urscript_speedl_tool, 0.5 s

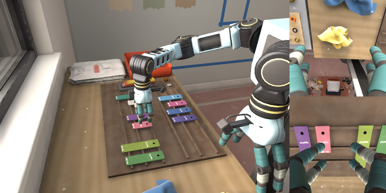R -12 526 685, 1 100 1, 21 1 -98, 45, tips 19 -31 131, 19 31 131, -19 31 131, -19 -31 131. L 216 363 312, 0 100 0, -25 0 97, 112, tips 19 66 131, 19 -66 131, -19 -66 131, -19 66 131. Base. Camera 1434, -1 54 84, 100 1 0

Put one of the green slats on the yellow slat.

speedl(in_tool([-0.032, 0.115, 0.105, 0.00, 0.00, 0.00]), a=5) # right
rq_move(151) # right
set_thumb([0.000, 0.000, 0.000]) # right
set_index([0.000, 0.000, 0.000]) # right
set_middle([0.000, 0.000, 0.000]) # right
set_ring([0.000, 0.000, 0.000]) # right
speedl(in_tool([0.000, -0.002, 0.000, 0.00, 0.00, 0.00]), a=5) # left
rq_move(0) # left
set_thumb([0.000, 0.000, 0.000]) # left
set_index([0.000, 0.000, 0.000]) # left
set_middle([0.000, 0.000, 0.000]) # left
set_ring([0.000, 0.000, 0.000]) # left
set_base([0.000, 0.000, 0.000])
